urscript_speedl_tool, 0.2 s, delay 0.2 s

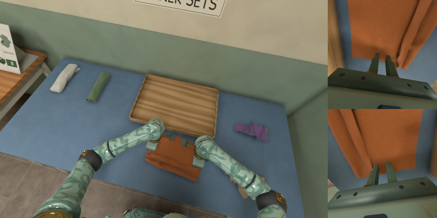R 205 846 225, 0 100 0, 29 0 96, 20. L -5 846 300, 1 100 2, -28 2 -96, 19. Base. Camera 874, 4 85 53, 100 -5 0

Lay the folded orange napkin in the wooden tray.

speedl(in_tool([-0.002, 0.011, -0.013, 0.00, 0.00, 0.00]), a=5) # right
rq_move(208) # right
speedl(in_tool([0.002, -0.009, -0.016, 0.00, 0.00, 0.00]), a=5) # left
rq_move(204) # left
set_base([0.000, 0.000, 0.00])
